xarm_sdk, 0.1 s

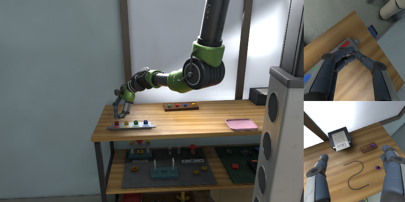R 606 -174 203, 71 -6 -71, -9 -100 0, 126, tips 0 -75 146, 12 74 147, -12 74 147. L 353 646 59, -22 41 -88, 54 80 24, 0, tips 0 8 145, 12 -9 147, -12 -5 146. Base. Camera -615 285 494, 92 18 -34, 18 -98 -3
right.set_servo_cartesian([605.7, -173.7, 202.9, -179.9, -45.1, -5.1])
right.set_gripper_position(850)
right.move_thumb(0.0, -74.9, 145.6)
right.move_index(11.5, 73.6, 146.7)
right.move_middle(-11.5, 73.6, 146.7)
left.set_servo_cartesian([352.7, 646.3, 59.4, 164.9, -23.8, 152.1])
left.set_gripper_position(0)
left.move_thumb(0.0, 7.6, 145.2)
left.move_index(11.5, -9.4, 146.5)
left.move_middle(-11.5, -5.0, 145.6)
base.move(0.0, 0.0, 0.0)

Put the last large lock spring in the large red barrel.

right.set_servo_cartesian([605.5, -173.8, 202.9, -179.8, -45.1, -5.1])
left.set_servo_cartesian([352.6, 645.8, 58.0, 164.9, -23.8, 152.2])
left.move_thumb(0.0, 6.3, 144.3)
left.move_index(11.5, -7.0, 145.8)
left.move_middle(-11.5, -4.8, 145.7)
base.move(0.1, 0.0, 0.0)
